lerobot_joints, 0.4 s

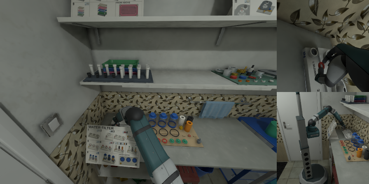R joints -15 56 81 5 -12, 718 182 68, 5 -11 -99, 91 41 0, 9, tips 18 30 106, 18 63 108, 6 45 65. Torso joints 731. Base. Camera 27 149 847, 83 -23 -50, -27 -96 0
{"j1.pos": -14.8, "j2.pos": 56.0, "j3.pos": 81.5, "j4.pos": 5.1, "j5.pos": -11.6, "grip.pos": 10, "thumb_x.pos": 17.6, "thumb_y.pos": 29.7, "thumb_z.pos": 106.3, "index_x.pos": 17.6, "index_y.pos": 63.3, "index_z.pos": 107.9, "middle_x.pos": 6.2, "middle_y.pos": 44.5, "middle_z.pos": 65.2, "t1.pos": 730.8, "forward.pos": 0.0, "left.pos": 0.0, "turn_left.pos": 0.0}

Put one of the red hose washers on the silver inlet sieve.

{"j1.pos": -18.0, "j2.pos": 59.2, "j3.pos": 71.4, "j4.pos": 12.0, "j5.pos": -11.5, "grip.pos": 6, "thumb_x.pos": 17.4, "thumb_y.pos": 31.4, "thumb_z.pos": 104.8, "index_x.pos": 18.1, "index_y.pos": 58.9, "index_z.pos": 106.1, "middle_x.pos": 6.2, "middle_y.pos": 44.6, "middle_z.pos": 65.2, "t1.pos": 730.8, "forward.pos": 0.2, "left.pos": 0.0, "turn_left.pos": 0.0}
